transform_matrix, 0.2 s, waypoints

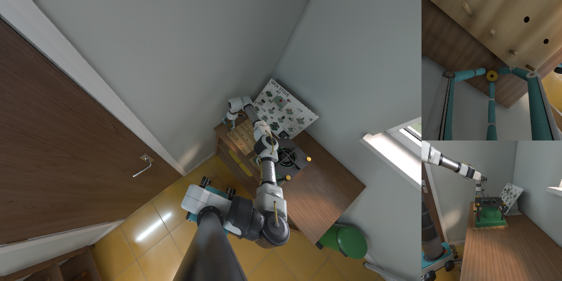R 631 101 17, 0 0 -100, -93 36 0, 37, tips 0 -24 200, 22 13 200, -22 12 200. Base. Camera 36 19 1137, 34 15 -93, 39 -92 0
matrix: -0.357 -0.934 -0.001 0.631 -0.934 0.357 -0.003 0.101 0.003 0.000 -1.000 0.017; gripper: 0.037; thumb: 0.000 -0.024 0.200; index: 0.022 0.013 0.200; middle: -0.022 0.012 0.200
base: 0.000 0.000 0.000

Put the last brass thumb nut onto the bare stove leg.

matrix: -0.358 -0.934 0.001 0.632 -0.934 0.358 -0.002 0.102 0.002 -0.002 -1.000 0.012; gripper: 0.018; thumb: 0.000 -0.016 0.199; index: 0.014 0.008 0.199; middle: -0.013 0.008 0.199
